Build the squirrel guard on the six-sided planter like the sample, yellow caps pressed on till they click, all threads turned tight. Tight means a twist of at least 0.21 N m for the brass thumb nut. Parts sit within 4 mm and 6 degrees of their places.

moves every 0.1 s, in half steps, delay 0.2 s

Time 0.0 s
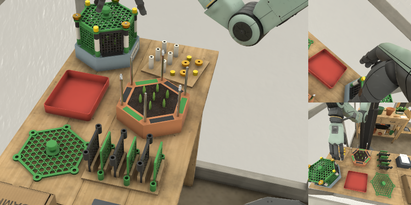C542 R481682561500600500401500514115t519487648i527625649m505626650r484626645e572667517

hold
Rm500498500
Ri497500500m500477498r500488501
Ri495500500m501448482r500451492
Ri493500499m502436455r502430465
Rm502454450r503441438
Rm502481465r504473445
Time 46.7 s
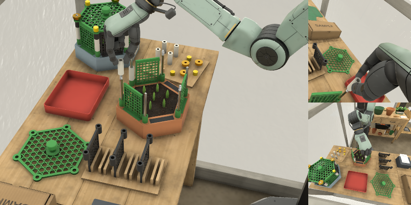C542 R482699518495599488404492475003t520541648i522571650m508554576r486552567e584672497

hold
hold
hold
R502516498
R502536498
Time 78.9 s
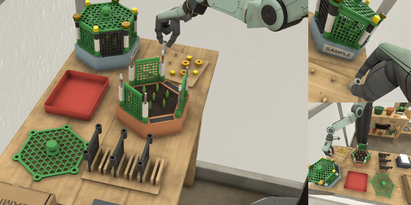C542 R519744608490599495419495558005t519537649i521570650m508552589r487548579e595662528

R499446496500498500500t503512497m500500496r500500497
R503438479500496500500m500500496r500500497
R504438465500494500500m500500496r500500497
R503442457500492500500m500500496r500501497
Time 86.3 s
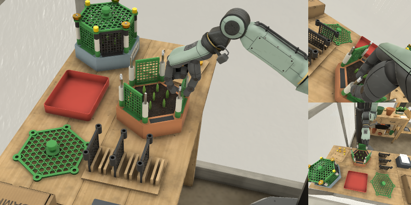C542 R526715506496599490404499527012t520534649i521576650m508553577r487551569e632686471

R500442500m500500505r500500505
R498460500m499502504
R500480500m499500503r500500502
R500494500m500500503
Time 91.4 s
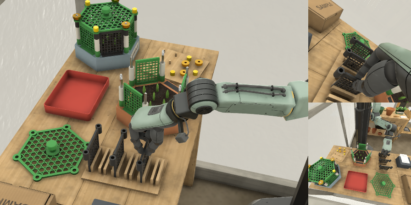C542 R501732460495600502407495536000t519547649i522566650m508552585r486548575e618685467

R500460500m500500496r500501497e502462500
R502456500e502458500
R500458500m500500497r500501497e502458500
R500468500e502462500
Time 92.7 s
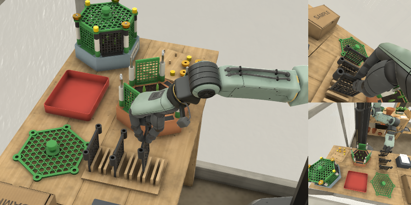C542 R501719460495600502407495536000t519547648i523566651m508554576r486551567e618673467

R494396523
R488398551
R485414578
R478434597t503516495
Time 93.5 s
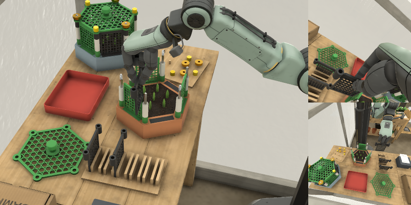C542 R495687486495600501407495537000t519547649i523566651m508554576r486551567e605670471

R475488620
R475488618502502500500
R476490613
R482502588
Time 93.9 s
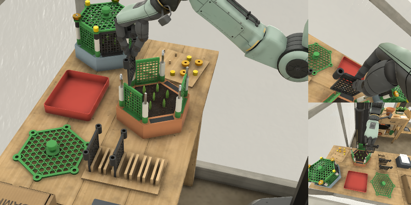C542 R489684513495600501407495537000t520547649i523566651m508554576r486551567e596667480

R489514557
R494512525
hold
R500500498
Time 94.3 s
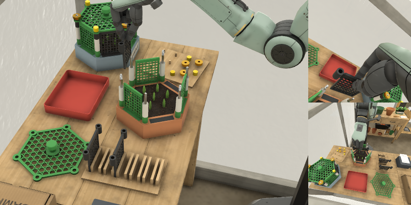C542 R486685530496600501407496537000t519547649i523566651m508554576r486551567e590663488

hold
R500502500500502502500
R502510500503508506500
R506520499505512507500t504516494
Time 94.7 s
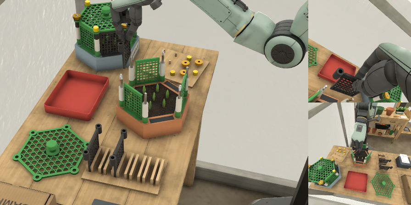C542 R486685530495600502408495538000t520547649i523566651m508554576r486551567e590663489

R506536497505510505500
R502550498
R500558500500500502500
R500558502
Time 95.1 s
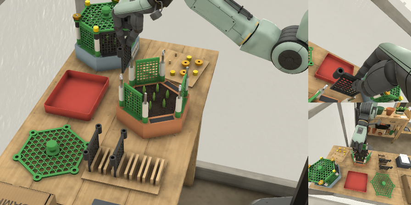C542 R486691530491599505411490544000t520547649i523566651m508554576r486551567e594665486

R500554502
R502548500
R502536498
R500524498
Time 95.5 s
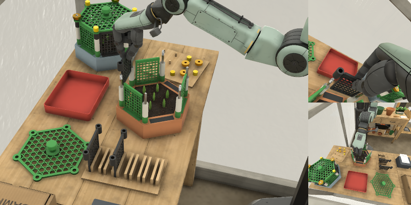C542 R486704530491599505411490544000t520547649i523566651m508554576r486551567e597667484

R500518500
R500516500
R500512500
hold
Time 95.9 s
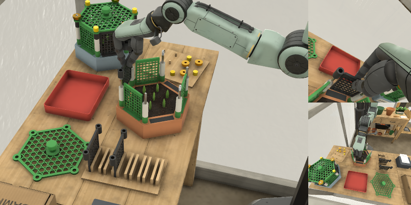C542 R486710530491599505411490544000t520547649i523566651m508554576r486551567e598667484

hold
hold
hold
R500516500
R500534502
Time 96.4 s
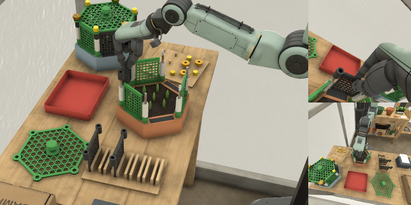C542 R486711530491599505411489544000t520547649i523566651m508554576r486551567e599667484

R500540500
R500534500
R500518500
hold
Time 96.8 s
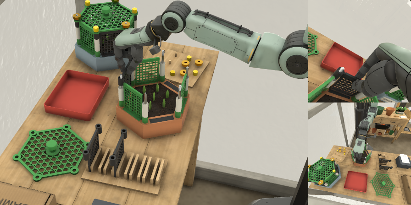C542 R486718530491599505411490543000t520547649i523566651m508554576r486551567e599667484

hold
hold
hold
R500502500t502508498i501491497
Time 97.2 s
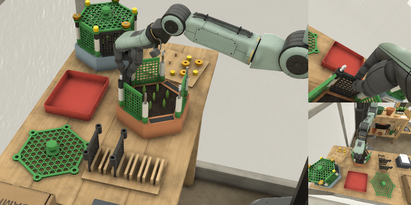C542 R486719530491599505411489543000t520547649i523566651m508554576r486551567e599667484

Rt500501500i500499500
Rt500499500i500501500
R502498500
R500496500t500499499i500501499
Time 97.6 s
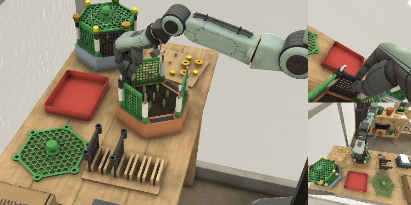C542 R486719530491599505411489543000t520546649i523567651m508554576r486551567e599667484

R500492500
R500472500t501495500i500505500m500500501r500500501
R501450496t500491500i498509499m500501504r500498506
R498432478t500493500i498507499m500498508r500497508
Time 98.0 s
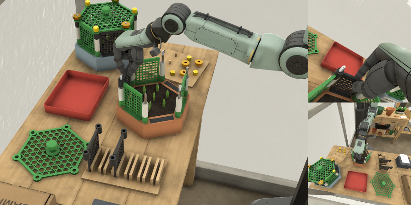C542 R486718530491599505411490544000t520544648i523568650m508554576r486551567e599667484

R496432452498498498500i499503500m500498509r500497508
R495462420497496496500m500499507r500499506
R493496396m500500503r500500504
R493514386500496498500m500500503
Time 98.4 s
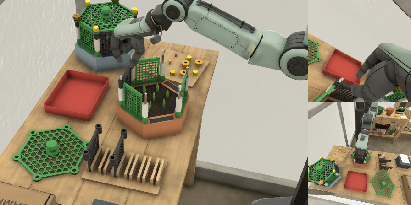C542 R486704523491599504410490543008t520537648i521576650m508552585r486548576e599667482

R493516386500496498500
R493516388497496496500m500500502r500500501
R493516388
R493518388498496498500m500500501
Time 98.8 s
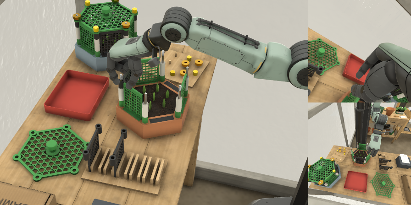C542 R484707498493600504409492541008t520537648i521575650m508552588r486548579e601669475

R492524390498494498500
R494542402498496498500
R495562420498496498500
R496564454
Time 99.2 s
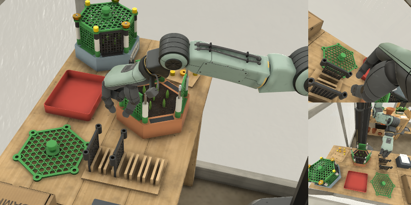C542 R483712473494600503408493538008t520537648i521575650m508552589r486548580e601669469

R499554484
R502532498
hold
hold
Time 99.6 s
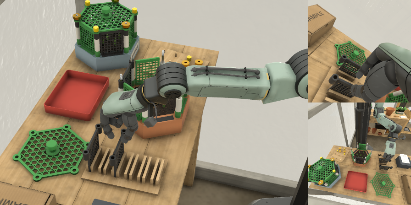C542 R483725464495600502407495537008t520537648i521575650m508552589r486548580e601669466

hold
hold
hold
R498514502500498498500t500502501i500498500
R500528502t500502500i500497499
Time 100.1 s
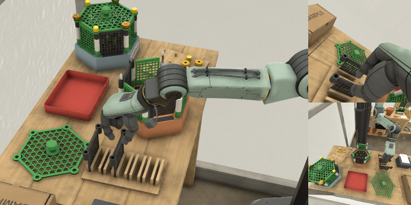C542 R483725464495600502407494537008t520537648i521575650m508552589r486548580e601669466

R500534500t501507499i501492498m500500498r500500498
R500532500t500502500i500499500m500500501r500500501
R500518500t500504499i500498499m500500499r500500499
Rt499498501i499503501m500500501r500500501
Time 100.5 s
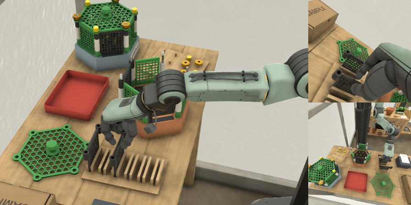C542 R482731465496600502407495536001t520541648i522570649m508552588r486548579e600669466

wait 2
Rt500502500i500499500
Rt500506500i501496500
Rt500507499i501495500
Rt500506500i501495500
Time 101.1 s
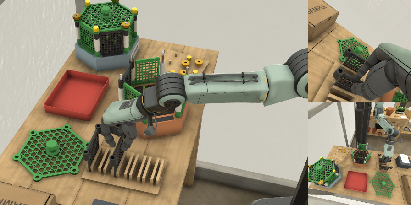C542 R482732465496600502407495536004t520540649i521572650m508552589r486548580e600669466

Rt500505500i500495500
Rt500502499i500497499
Rt501507497i501492497m500500498r500500498
R500502500t501513495i502487495m500500496r500500496
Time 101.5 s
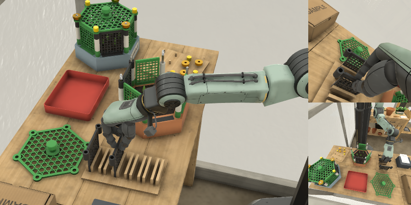C542 R482732465495600502407495536000t520546649i522568651m508552589r486548580e600669466

R500496500t501515495i502486495
R500472500m500500496r500500496
R500444500500496500500m500500496r500500497
R500414502500486500500t502514495i503486495m500500496r500500497
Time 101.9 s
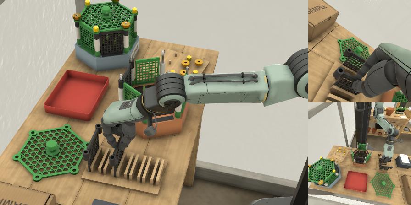C542 R482732465496600502407495536000t519547648i522566650m508552586r486548576e600669466

R503392506500476500500m500500496r500501497
R512386522500470500500
R523392543500468498500m500500496r500501497
R535410565500468498500
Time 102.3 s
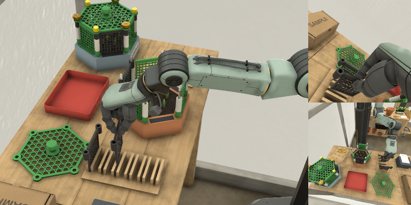C542 R483714465495600502404494526000t519547648i523566650m508553581r486549572e601669467

R544428582500468498500m500501497r500501497
R552446595500468498500
R555460600500468498500
R558470604500468498500m500501499r500502499
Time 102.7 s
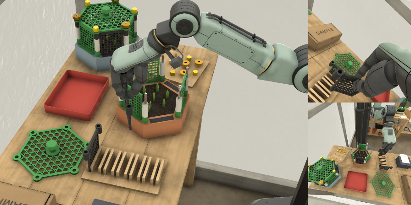C542 R490694478495600501400495502000t519547648i523566650m508553577r486550569e603670473

R556476606500468498500
R557478608500470498500
R559478608500470498500
R558478606500468498500
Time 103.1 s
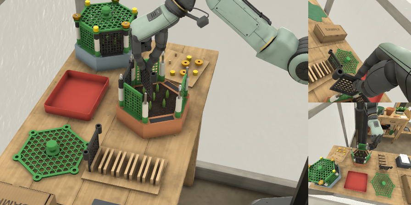C542 R502686501495600499403495478000t519547648i523566650m508554576r486552567e604669481

R559480608500468498500
R559484608500468498500
R555492600500470498500
R538514571500476498500
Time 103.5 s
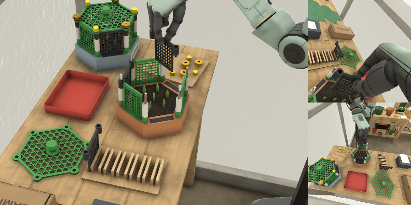C542 R515681524495600498411494455000t519547648i523566650m508554576r486552567e601666495

R521534539502484498500t503514495
R509528515502492498500
hold
R500500500
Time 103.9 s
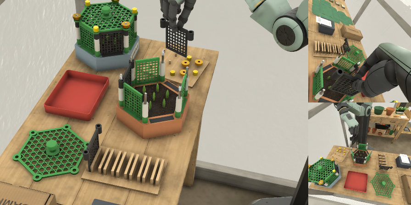C542 R524684540495600496421494440000t520547648i523566650m508554576r486552567e600662505

hold
hold
hold
R500508502497508505500
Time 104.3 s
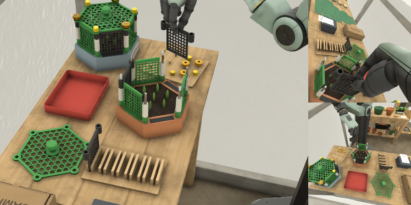C542 R524685540496600497421495439000t520547648i523566650m508554576r486552567e600662505

R502518502495514509500
R504536501495512507500
R502550502497506505500
R500558500
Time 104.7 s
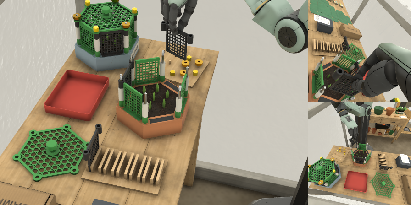C542 R524687541493600495418491443000t520547648i523566650m508554576r486552567e602663504

R500558500
R500554500502502500500
R500548500
R502536500
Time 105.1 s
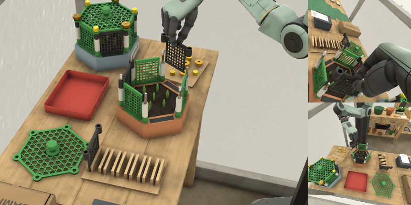C542 R524699541491599494417489446000t520547648i523566650m508554576r486552567e605665501

R502524500
R500520500t504514495
R498518500
R500510500
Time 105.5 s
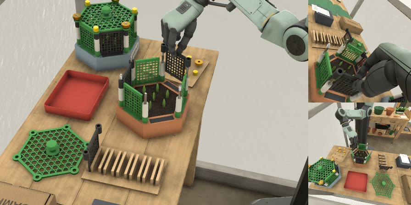C542 R524708541491599494416489446000t520547648i523566650m508554576r486552567e606666499

hold
hold
hold
R500518498
